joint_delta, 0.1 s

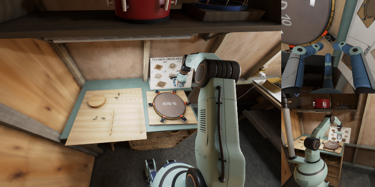R joints 16 47 64 2 62 8, 599 -173 112, -1 0 -100, 91 -42 -1, 27, tips 0 -22 147, 19 11 146, -18 11 147. Torso joints 281. Base. Head -5 50. Camera 49 203 707, 64 -6 -77, -9 -100 0

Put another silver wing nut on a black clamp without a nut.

R499500500499500501501t500501500i500500500m500500500 B500501500 E500500
